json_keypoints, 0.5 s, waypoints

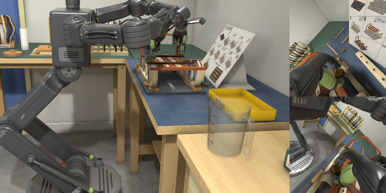R 374 -108 973, 0 0 -100, -23 97 0, 32, tips 15 23 124, 24 70 125, 7 70 125, -10 40 66, -22 39 59. L 573 59 974, 0 0 -100, -27 -96 0, 33, tips 15 -23 124, 24 -71 125, 6 -71 125, -10 -40 66, -21 -39 59. Base. Camera 120 -1477 1264, 16 93 -33, 99 -16 4
{"right": {"points": [374.6, -108.0, 1093.1, 380.3, -133.4, 973.1, 368.1, -82.5, 973.2], "thumb": [14.7, 22.9, 123.9], "index": [23.9, 70.3, 125.1], "middle": [6.6, 70.3, 125.2], "ring": [-9.5, 40.1, 66.4], "little": [-21.6, 39.1, 59.4]}, "left": {"points": [572.8, 59.6, 1094.0, 565.5, 33.7, 974.1, 579.7, 84.6, 973.9], "thumb": [15.1, -23.1, 124.2], "index": [24.0, -71.1, 125.3], "middle": [6.4, -70.9, 125.4], "ring": [-9.9, -40.1, 66.0], "little": [-21.5, -38.8, 59.1]}, "base": [0.0, 0.0, 0.000]}

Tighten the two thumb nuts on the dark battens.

{"right": {"points": [372.9, -107.5, 1093.3, 385.3, -130.2, 973.2, 361.0, -83.6, 973.4], "thumb": [14.8, 23.4, 123.9], "little": [-21.4, 39.1, 59.2]}, "left": {"points": [570.7, 59.0, 1093.0, 569.9, 33.3, 972.9, 571.6, 86.0, 973.1], "thumb": [14.9, -22.7, 124.3], "index": [24.0, -71.2, 125.2], "middle": [6.4, -71.3, 125.5], "ring": [-9.9, -40.2, 65.8], "little": [-21.3, -38.8, 59.0]}}
